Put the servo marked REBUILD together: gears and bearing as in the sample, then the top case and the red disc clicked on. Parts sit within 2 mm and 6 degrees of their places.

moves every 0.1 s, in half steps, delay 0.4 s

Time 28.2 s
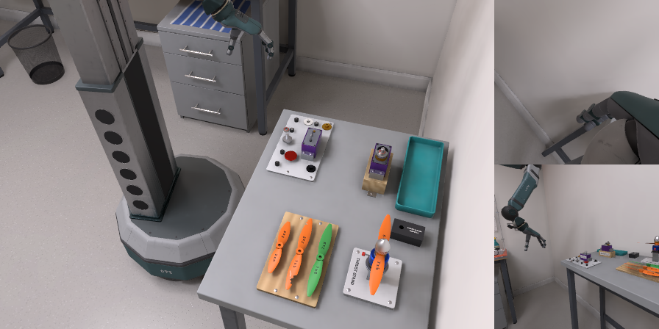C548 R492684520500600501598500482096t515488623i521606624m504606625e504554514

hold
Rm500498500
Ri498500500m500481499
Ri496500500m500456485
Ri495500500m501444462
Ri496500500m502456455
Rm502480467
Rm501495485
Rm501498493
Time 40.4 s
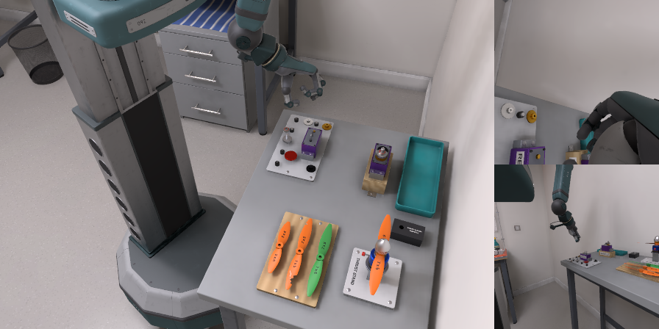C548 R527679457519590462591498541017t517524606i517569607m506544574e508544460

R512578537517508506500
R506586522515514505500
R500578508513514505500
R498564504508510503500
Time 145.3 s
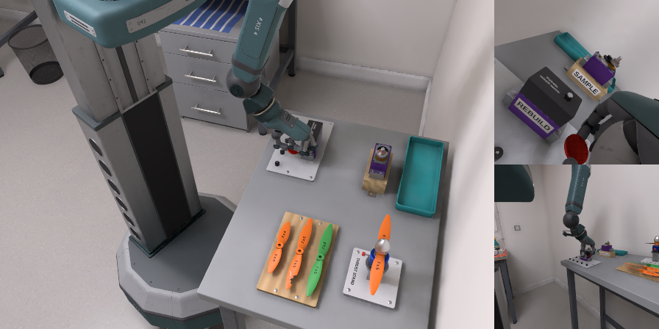C548 R518699435500600500593500462014t517526606i517567608m506543566e508562435

R527500521500492500500
R518502514
hold
R503500503
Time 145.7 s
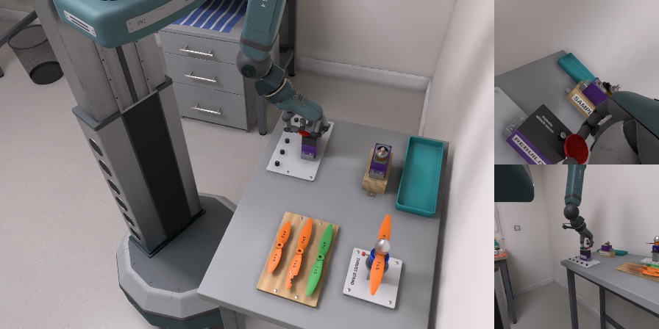C548 R526691441500600500596500471015t518526606i517567608m506544563e508551443

R501500501500500500500
hold
hold
R500504500
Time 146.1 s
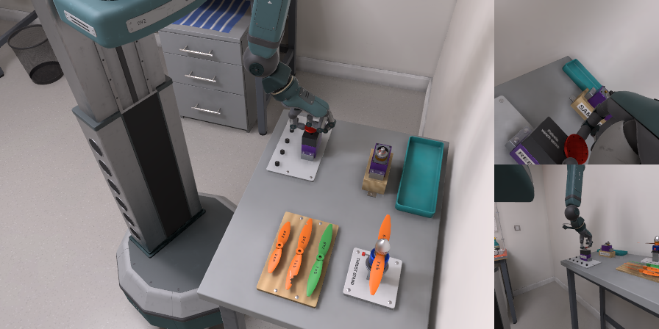C548 R528691443500600500596500473015t518526606i517567608m506545563e508551445

R500506500
R501506499
R501506499
R500506500
hold
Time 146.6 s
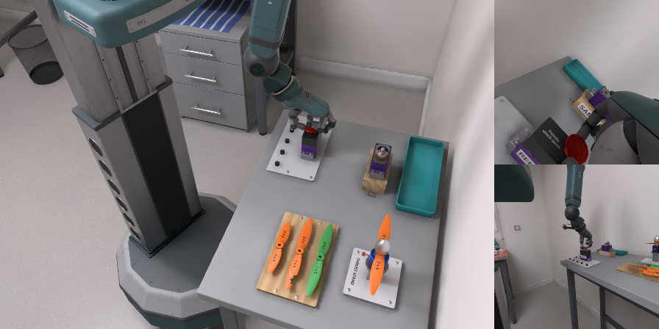C548 R528692443500600500596500473015t518526606i517567608m506545563e508551445

hold
hold
hold
hold
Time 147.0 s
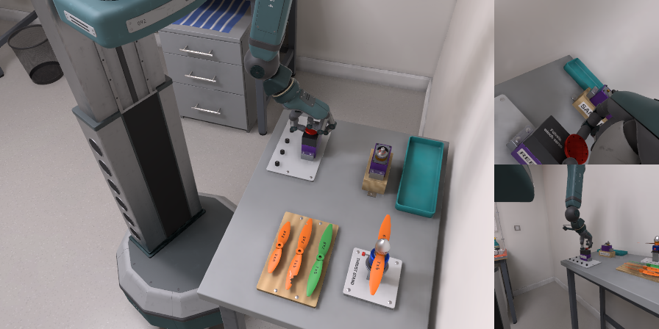C548 R529693443500600500596500473015t518526606i517567608m506545563e509552445

Rt500504499i501495498
R500502500t500501500i500499500
Rt500498500i500501500
Rt500496501i500503500
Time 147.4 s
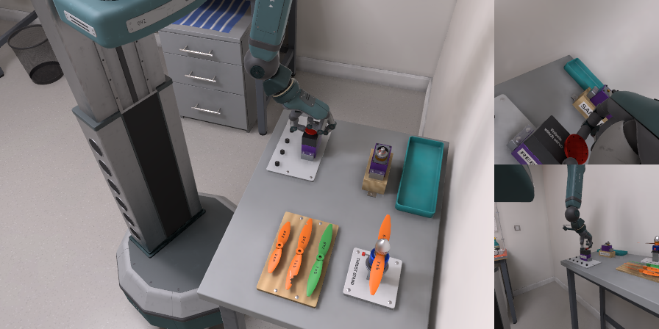C548 R528693443500600500596500473015t518526606i517567608m506545563e509552445

hold
Rt500497500
Rt500500499i500502500m500499503
Rt499500499m500500506
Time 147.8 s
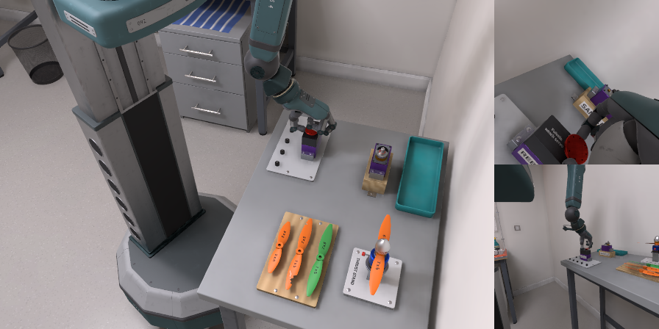C548 R528693443500600500596500473017t517525607i517568608m506545563e509553445

Rm500499508
Rm500499507
R500498500m500500505
R500492500m500500503
R500486500
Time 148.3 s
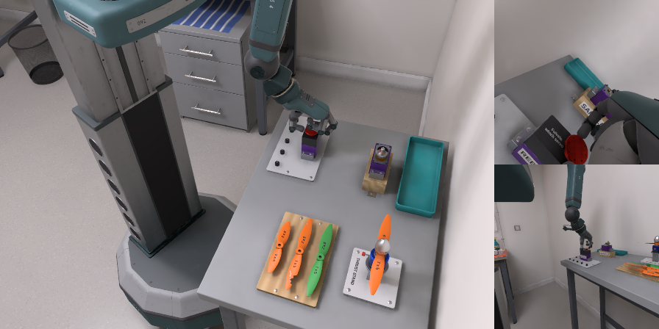C548 R528693443500600500596500473020t517522607i517571608m506544565e509553444

R500484500m500500501
R500486500m500500501
R500492500
hold
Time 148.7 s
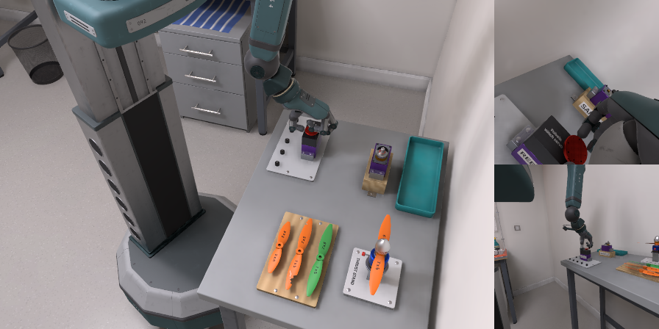C548 R528692443500600500596500473020t517522606i517572608m506543573e508551445

hold
Rt501505500i500495500
hold
Ri500495500
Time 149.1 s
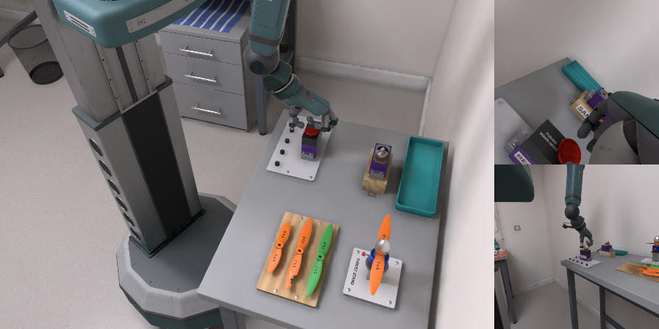C548 R528690443500600500596500473020t517522606i517572608m506543574e508549445

Ri501495500
Rt500501500i501495500
Rt500502500i501494500
Rt500503500i500494500
Rt500504500i500494500
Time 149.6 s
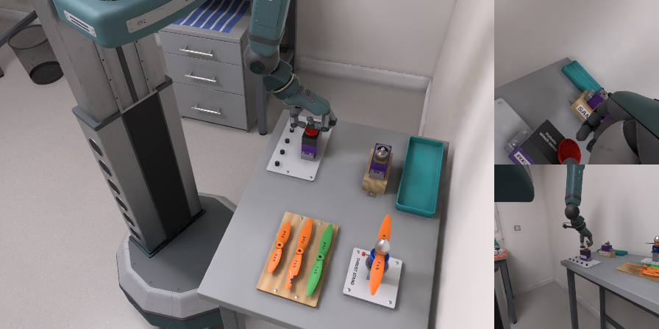C548 R529690443500600500596500473013t517526607i517567608m506543574e508549445

Rt500504500
Rt500504500
Rt500504500
Rt500504500
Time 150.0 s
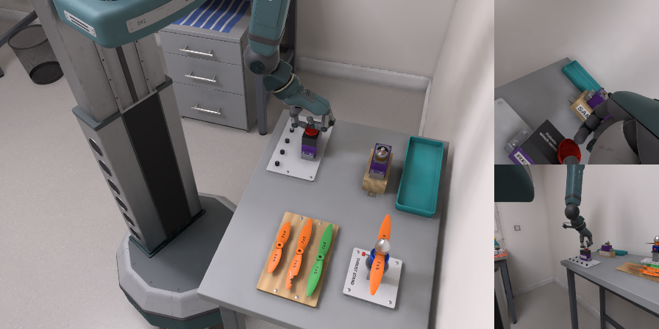C548 R529690443500600500596500473008t517529607i518560608m506543574e508549445

Rt500504500
Rt500500499i500498499
Rt501503497i501495497m500500498
Rt500499499i500499499m500501500
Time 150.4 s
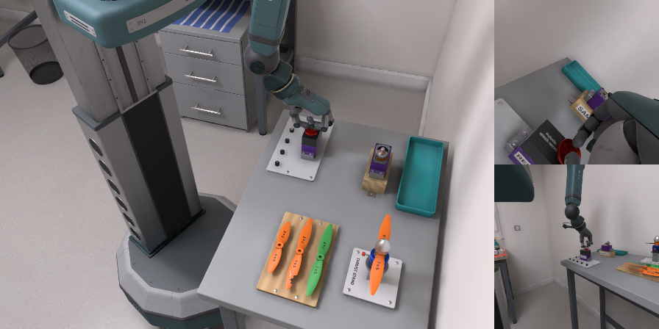C548 R529690443500600500596500473002t517534607i518557608m506543574e508549445

Rt501504498i501496498m500500499
Rt500499501i500502501
Rt500501500i500499500m500500501
R500502500t499500502i499503502
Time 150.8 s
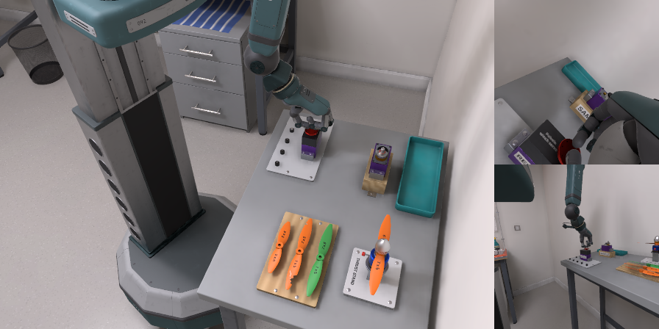C548 R529690443500600500596500473000t517536606i519556608m506543574e508549445

Rt500500501
R500504500i500502501
R500506500
R500510500
R500514500
R497518500
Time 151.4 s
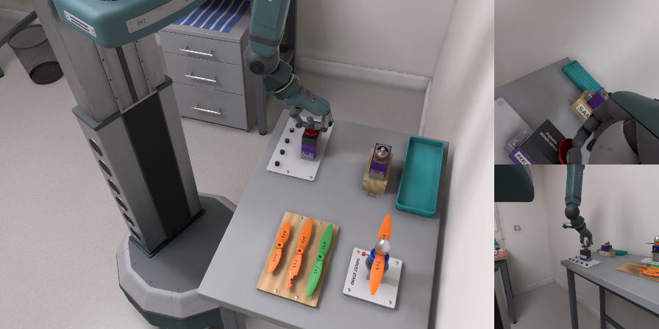C548 R529690443500600500596500473000t517537606i518556608m506544574e508550445

R497524500i499500501
R499528499i499500501
R497532500t501502500i500497499m500500498
R497534500t501506499i501494498m500500497
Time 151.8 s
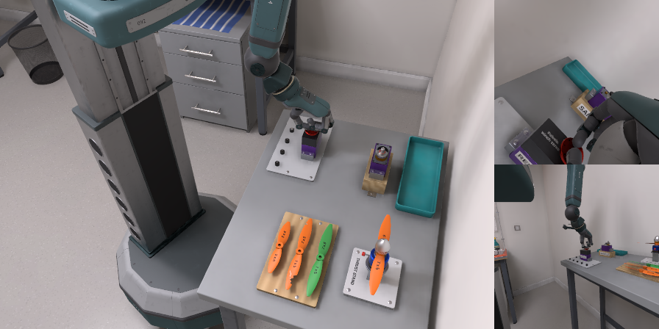C548 R529691443501600500596499473000t518537605i519556607m506544574e509551445

Rt502511497i502490496
R494518500t502511497i502489497m500500497
R492508500m500500497
R493508501t502508498i501491498m500500497
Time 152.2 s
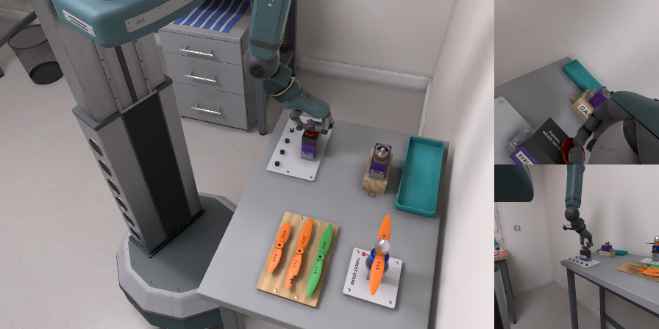C548 R529692443502600500596498473000t517539602i519555604m506544573e509553445

Rt502507498m500500497
Rt502504499i501494498m500500497
Rt502502500i501497499m500500497
Rt501499502i500499501m500500497
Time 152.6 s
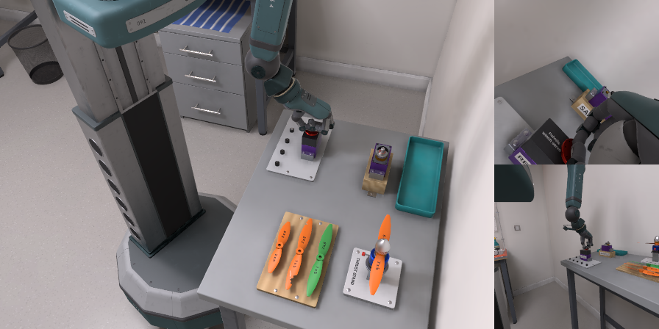C548 R530692443501600500596499473000t517543602i519553605m506544569e509552445

R492508500i500500501
R493500501t499490506i498508505m500500502
R493490501t498477510i496520507m500500506
R493476501497498500500t498472508i496527507m500499508
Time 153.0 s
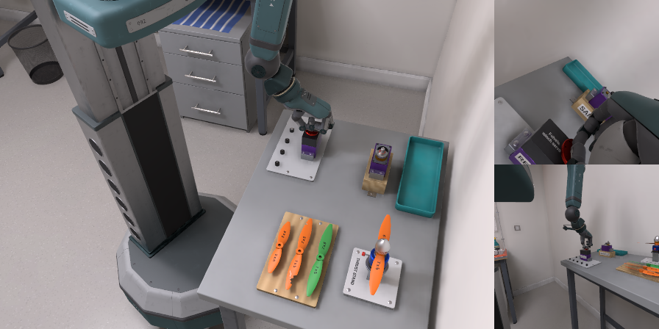C548 R529692443501600500596499473000t517543603i519553605m506544566e509552445

R490464501496496496500t496474506i497526505m500500506
R486458502492494491500t498484501i499514502m500500504
R480458505489490488500t500494500i500504500
R474462507485488487500t501499500i500499500
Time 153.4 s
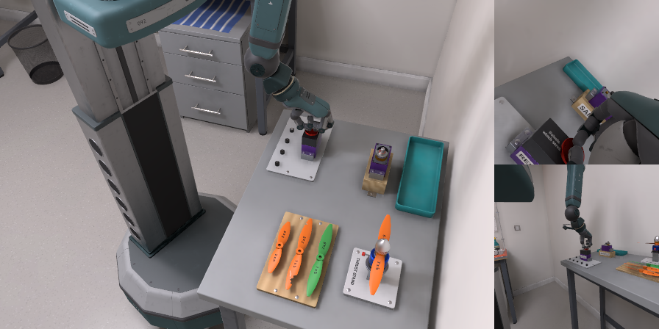C548 R528690443500600500596500473008t516531610i517565610m506543568e508549445

R470468509482486484500
R467474508480486481500
R464480508480486481500
R466486510480486481500
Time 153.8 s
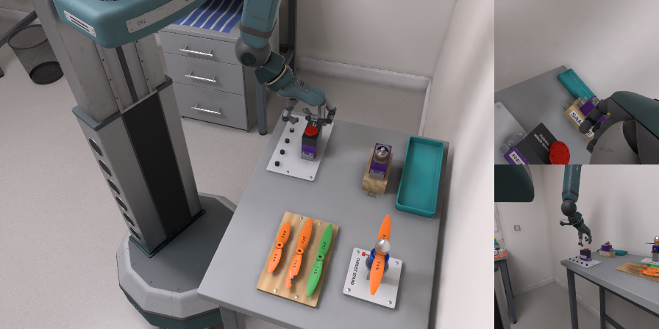C548 R525682444507600494597492479038t514511613i515584613m506543574e506544446

R468490510481488482500
R471492507484490485500
R477496505485492487500
R480500505486492488500
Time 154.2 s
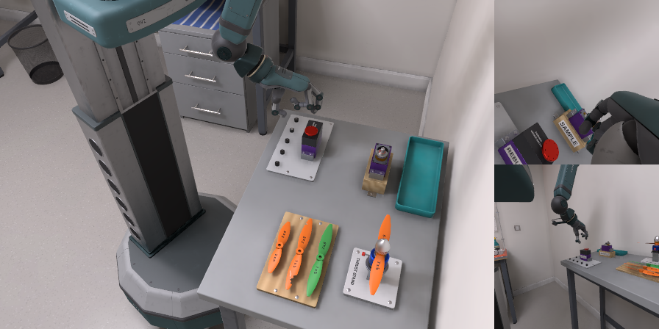C548 R520677445519597483597479489036t515511613i515582613m506543574e507547446

R484502504489494491500
hold
R497500500
hold
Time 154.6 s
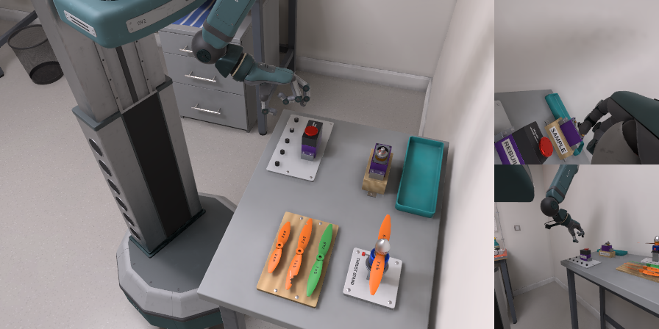C548 R514675446533590472594466501036t515511613i515582613m506543574e511559446

hold
hold
hold
hold
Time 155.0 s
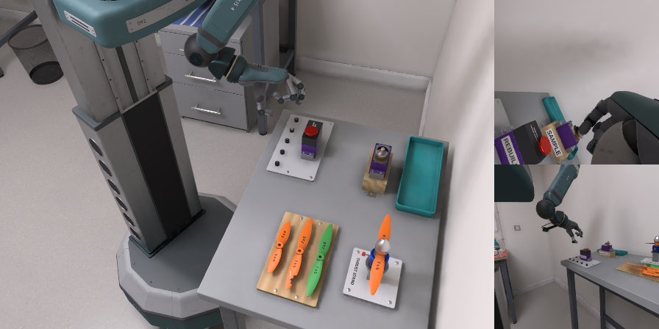C548 R513675446536588470593464504036t515511613i515582613m506543574e511562446

hold
hold
hold
hold
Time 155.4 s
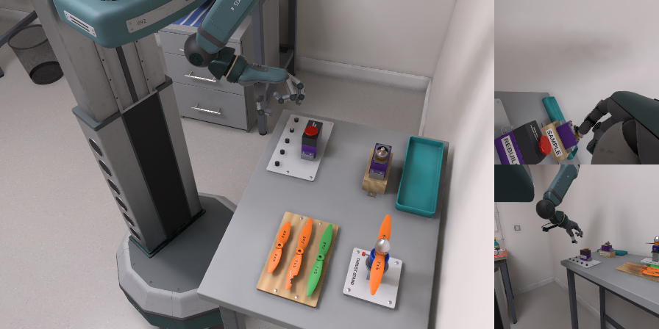C548 R513675446536588470593464504036t515511613i515582613m506543574e511561446

hold
hold
hold
hold
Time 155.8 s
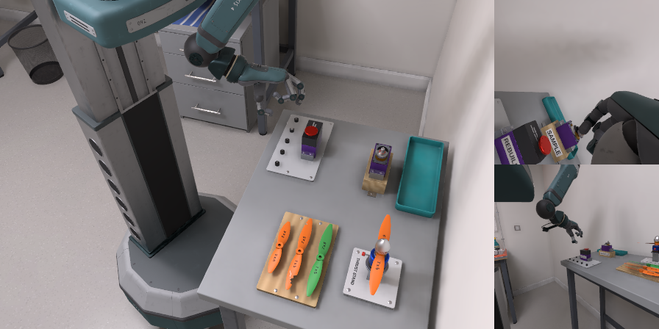C548 R513675446536588470593464504036t515511613i515582613m506543574e511561446

done
